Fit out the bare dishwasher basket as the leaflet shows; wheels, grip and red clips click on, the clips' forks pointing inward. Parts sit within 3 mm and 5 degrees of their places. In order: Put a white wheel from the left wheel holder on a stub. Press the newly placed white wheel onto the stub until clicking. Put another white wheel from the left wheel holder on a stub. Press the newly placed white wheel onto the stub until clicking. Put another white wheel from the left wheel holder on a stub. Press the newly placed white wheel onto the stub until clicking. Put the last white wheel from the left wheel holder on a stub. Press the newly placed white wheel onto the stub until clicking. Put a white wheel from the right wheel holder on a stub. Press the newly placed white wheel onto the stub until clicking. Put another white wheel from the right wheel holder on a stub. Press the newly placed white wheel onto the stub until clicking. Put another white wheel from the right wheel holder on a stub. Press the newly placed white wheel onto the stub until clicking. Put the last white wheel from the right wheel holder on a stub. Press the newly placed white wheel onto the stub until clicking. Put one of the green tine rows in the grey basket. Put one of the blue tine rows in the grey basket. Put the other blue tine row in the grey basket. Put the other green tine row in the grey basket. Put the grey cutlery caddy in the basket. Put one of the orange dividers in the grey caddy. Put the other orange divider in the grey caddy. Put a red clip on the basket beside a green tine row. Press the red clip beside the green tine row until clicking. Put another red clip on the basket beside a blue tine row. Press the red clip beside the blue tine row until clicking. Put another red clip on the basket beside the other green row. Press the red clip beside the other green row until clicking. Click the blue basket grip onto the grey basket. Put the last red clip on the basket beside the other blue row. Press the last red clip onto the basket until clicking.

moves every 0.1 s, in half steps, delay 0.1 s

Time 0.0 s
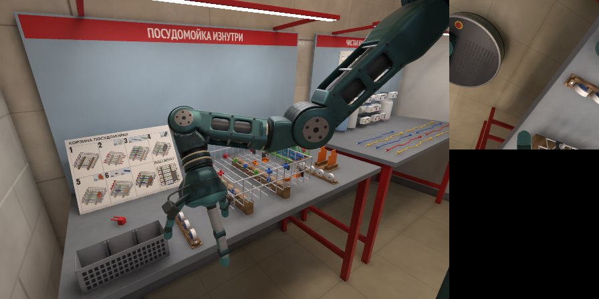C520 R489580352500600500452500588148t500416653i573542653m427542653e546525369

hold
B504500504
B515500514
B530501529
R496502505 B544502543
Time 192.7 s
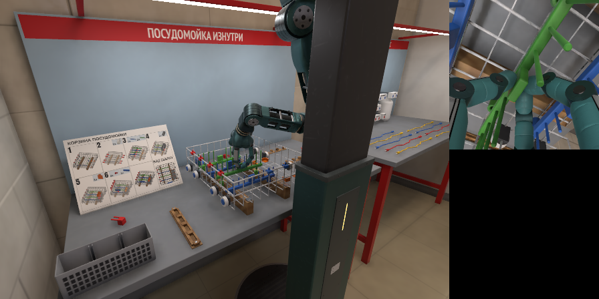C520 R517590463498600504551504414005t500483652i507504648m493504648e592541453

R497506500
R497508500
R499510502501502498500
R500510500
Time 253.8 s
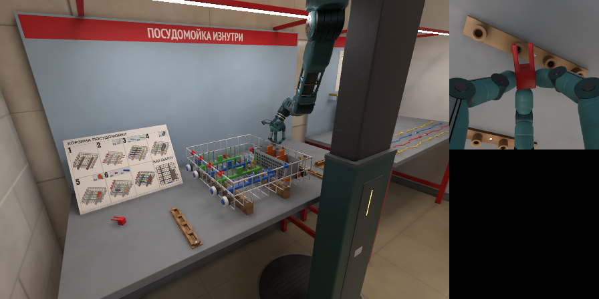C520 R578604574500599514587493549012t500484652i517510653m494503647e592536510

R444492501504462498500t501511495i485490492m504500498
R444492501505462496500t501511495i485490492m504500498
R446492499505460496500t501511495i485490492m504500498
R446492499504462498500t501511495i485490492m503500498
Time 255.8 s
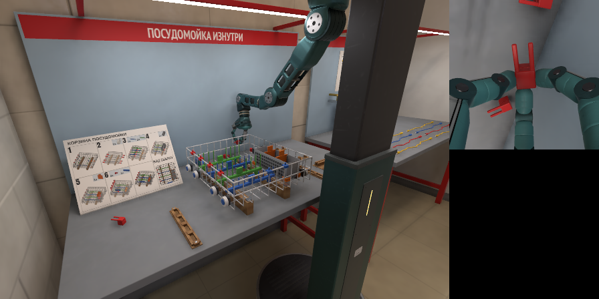C520 R521595567480595524464470588012t500484653i517510653m494503647e561527513

R453492477507462498500t501511495i486489492m504501498
R454492475505462496500t501511495i486489492m504501498
R454492475505462496500t501511495i486489492m503501499
R455490476506462495500t501511495i486489492m503501499
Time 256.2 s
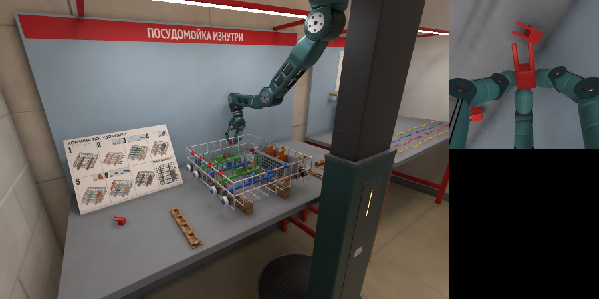C520 R511594562476595522440468574012t500484653i517510653m494503647e555526511

R457490475505462494500t501511495i486489492m503501499
R458490473504460495500t501511495i486489492m503501499
R458488473504460495500t501511495i486489492m503501499
R459484474503462492500t501511495i486489492m503501499
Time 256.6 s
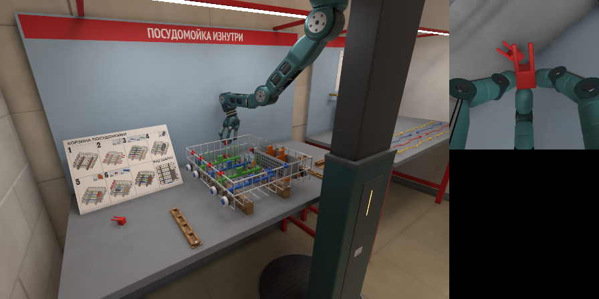C520 R502592556474595518421469552012t500484653i517510653m494503647e549524509

R459482474503462492500t501511495i486489492m504501498
R459482474503462492500t501511495i486489492m504501498
R459482471503460492500t501511495i486489492m504501499
R462480471502462491500t501511495i486489492m503501499
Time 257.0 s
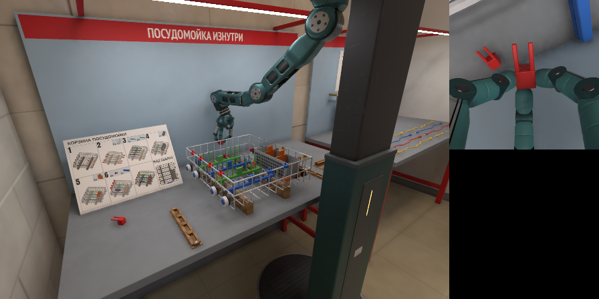C520 R493588550475596513408473527012t500484653i517510653m494503647e542520506

R463478469500462493500t501511495i486489492m503501499
R463476469500462493500t501511495i486489492m503501498
R464476468503462492500t501511495i486489492m503501498
R464474468503462492500t501510495i486489492m503501499
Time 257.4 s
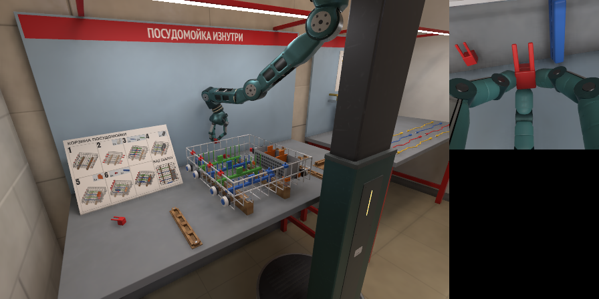C520 R486583544478597507402478500012t500484653i517510653m494503647e536516503

R465474466503460492500t501510495i486489492m503501499
R468474463502460491500t501511495i486489492m503501499
R469474461502462491500t501511495i486489492m504501499
R470474460500462493500t501511495i486489492m503501499
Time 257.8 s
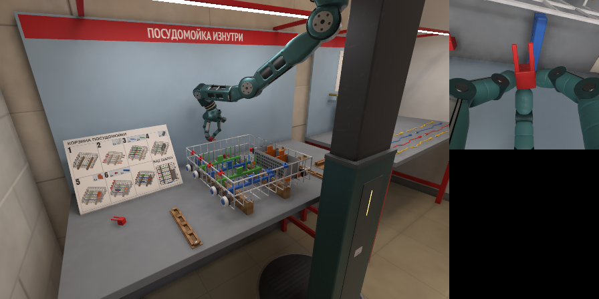C520 R479578536483598503405484471012t500484653i517510653m494503647e530513498

R473478457502462494500t501510495i486489492m503501499
R473478452503462492500t501510495i486489492m503502499
R474480448502462491500t501511495i486489492m503502499
R475482446502462491500t501511495i486489492m503502499
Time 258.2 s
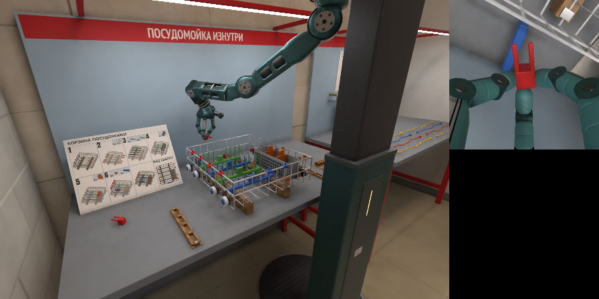C520 R473573526488599500416490446012t500484653i517510652m494503647e527512492

R477486445502462491500t501510495i486489492m504502499
R479490441502462494500t501510495i486489492m504502499
R481492438502462494500t501510495i486489492m504502499
R483494437502462491500t501511495i486489492m504502498
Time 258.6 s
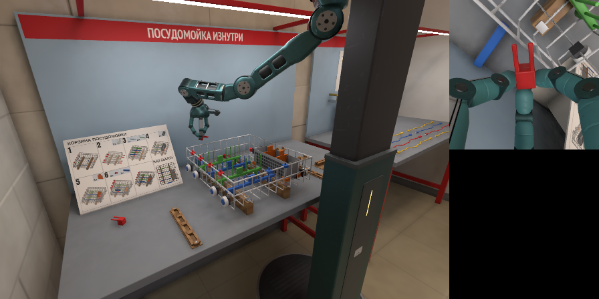C520 R469571514494600499434495425012t500484653i517510652m494503647e525513484

R484496435502462491500t501511495i486489492m504502498
R484498435502460491500t501510495i486489492m503502498
R485500434502460494500t501510495i486489492m503502499
R485500434502462494500t501510495i486489492m503502499
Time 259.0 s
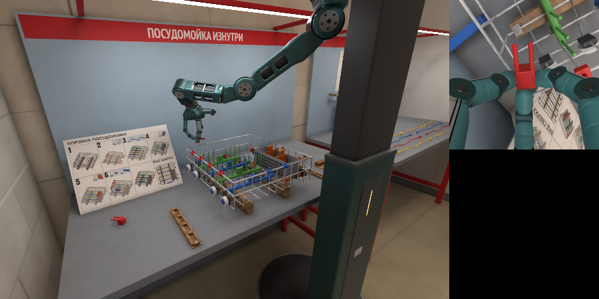C520 R465570500500600500458500409012t500484652i517510652m494503647e523514475

R488504433500462493500t501510495i486489492m503502499
R488504433502462491500t501510495i486489492m504502499
R489504442502466494500t501510495i486489492m504502499
R492502451501472496500t501510495i486489492m504502499
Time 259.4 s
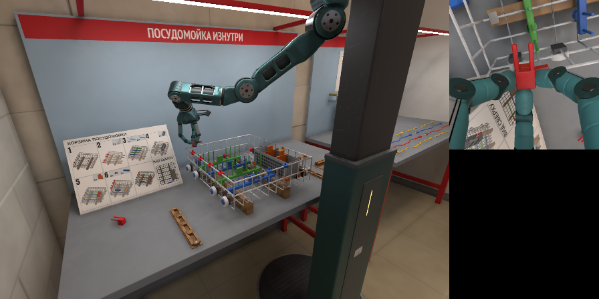C520 R463571486505600502484503401012t500484652i517510652m494503647e523514467

R498502473500484497500t501510495i486489492m503502499
R499500492t501510495i486489492m503502499
Rt501510496i486489492m503502499
Rt501510496i486489492m504502499
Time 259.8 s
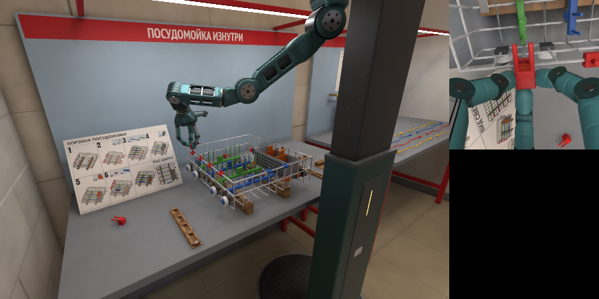C520 R462571482507600502492503400012t500484652i517510652m494503647e523514465

Rt501510496i486489492m504502499
Rt501511495i486489492m504502499
R501502498502500501500t501511495i486489492m503502499
R500504497502498501500t501511495i486489492m503502499
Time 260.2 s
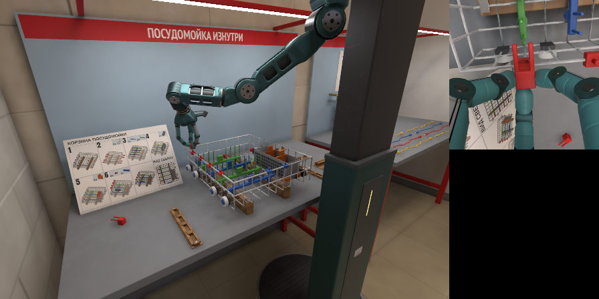C520 R462571483506600503491503400012t500484653i517510652m494503647e523514465

R498508499t501511495i487488492m503502499
R498508499t501511495i487488492m504502499
R500506500t501511495i487488492m504502499
R500506500t501511495i487488492m504502499
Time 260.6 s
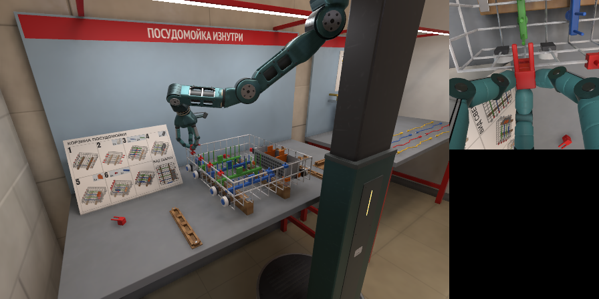C520 R462573482506600503492504400012t500484653i517510652m494503647e523514465

R500508500t501511495i487488492m504502499
R500510500t501511495i487488492m504503499
R500506500t501511495i487488492m504503499
Rt501511495i487488492m504503499
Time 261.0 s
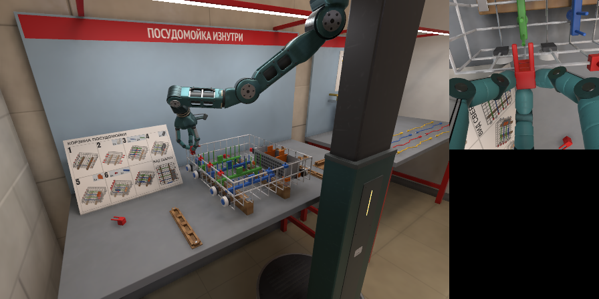C520 R462574482506600503492504400012t500484653i517510652m494503647e523514465

Rt501511495i487488492m504503499
R500500500t501511495i487488492m504503499
Rt501511495i487488492m504503499
Rt501505498i493494497m502501500
Rt500501500i499500500m501500500
Rt500499500i501500500m499500500
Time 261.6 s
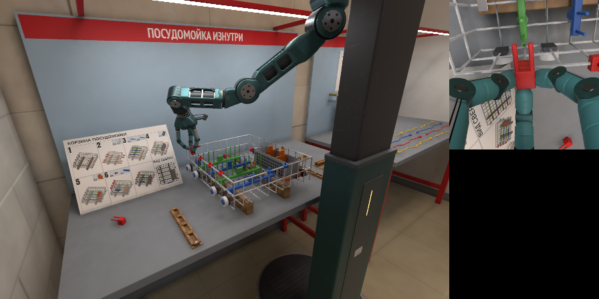C520 R462574482506600503492504400013t500483653i517510653m494503648e523514465

Rt500498500i501501500m498501500
Rt500498499i501501499m497502500
Rt500498499i502501499m497502500
Rt500494499i505503499m492505502
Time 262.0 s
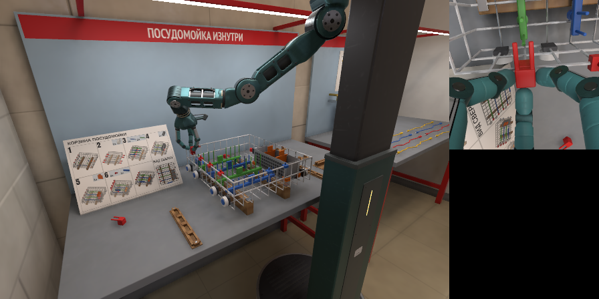C520 R462574482506600503492504400017t500481653i519511653m492505647e523514465

Rt500495500i504502500m490506504
Ri501501500m490506504
Ri499499500m493504503
R500490500
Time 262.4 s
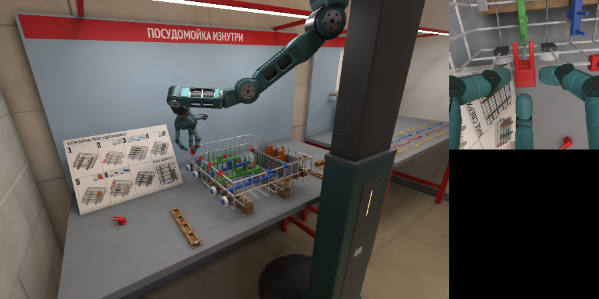C520 R462574482506600503492504400031t500476652i523513652m482510651e523514465

R500472500m498501501
R504468501
R509482502
R513496502501500498500t500505500i496498500m504498500
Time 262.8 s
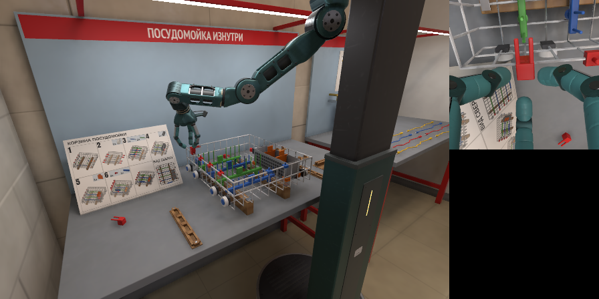C520 R462570482506600503492504400032t500476653i521512652m480512652e524515465

R515500504
R512502504t500505500
Rt500505500i496498500m504498500
Rt500505500i496498500m504498500
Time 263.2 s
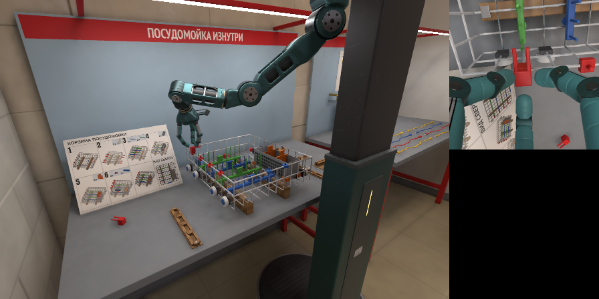C520 R465570483506600504492504400023t500481653i518510652m483510652e526517465

Rt500505500m504498500
Rt500505500i496498500m504498500
Rt500505500i496498500m504498500
Rt500505500i496498500m504498500
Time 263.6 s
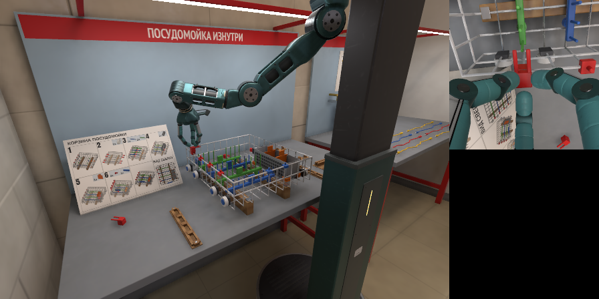C520 R465570483506600504492504400013t500487653i514508652m488507652e526517465

Rt500505500i496498500m504498500
Rt500505500i496498500m504497500
Rt500505500i496498500m504497500
Ri496498500m505497500
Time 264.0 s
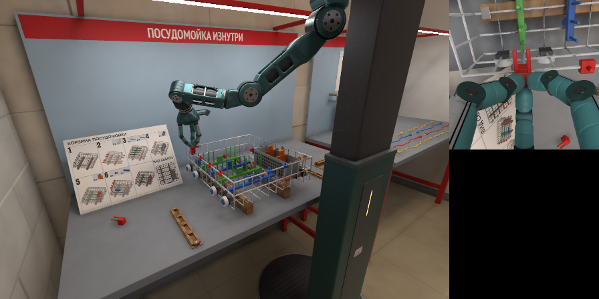C520 R465570483506600504492504400002t500493653i510506652m491505653e526517465

Ri495497500
R500504500i497498500m503499499
R500514500t500506497i494497497m507496496
R500522500t500506497i495497497m506496496
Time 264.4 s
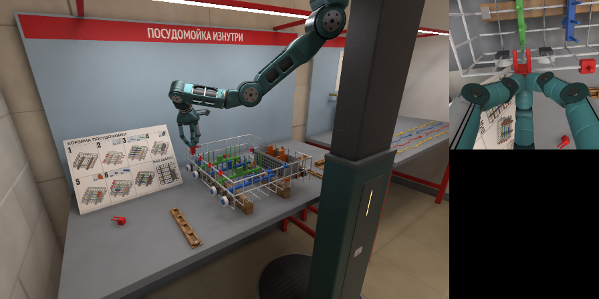C520 R465570483506600504492504400000t500493654i508505654m493504654e526517465

R503526500
R503534500t500510495i490494494m511494494
R502540501t500514492i485492490m516491490
R502540501
